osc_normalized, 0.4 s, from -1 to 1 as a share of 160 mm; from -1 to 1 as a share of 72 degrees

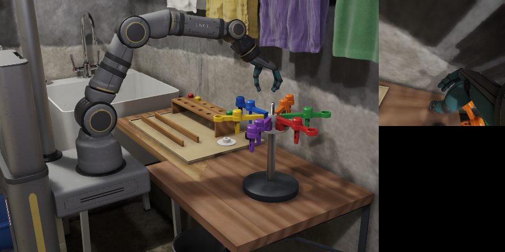R 596 -107 240, 1 1 -100, 87 -50 0, 33, tips 13 16 104, 18 62 106, 4 62 105. Base. Camera -302 -1211 632, 45 82 -34, 87 -49 -3

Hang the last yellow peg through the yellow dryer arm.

[0.000, 0.012, 0.001, 0.000, 0.000, 0.000, 0.17, 0.000, 0.000, 0.000, 0.000, 0.000, 0.000, 0.000, 0.000, 0.000, 0.000, 0.599, 0.000]
